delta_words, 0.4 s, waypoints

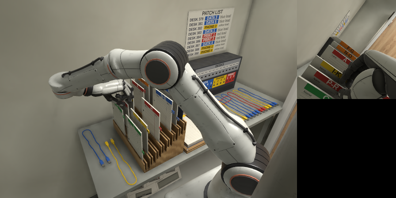R -121 455 716, 41 88 24, 75 -48 46, 12, tips 22 50 177, 34 82 177, 9 83 178, -14 57 94, -30 55 85. Base. Camera 705, -1 53 85, 100 1 0

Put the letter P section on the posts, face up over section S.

R left 4 down 12 near 2 tipaway 0 close 8t500506500i500497501m500496500r500501500l500500500
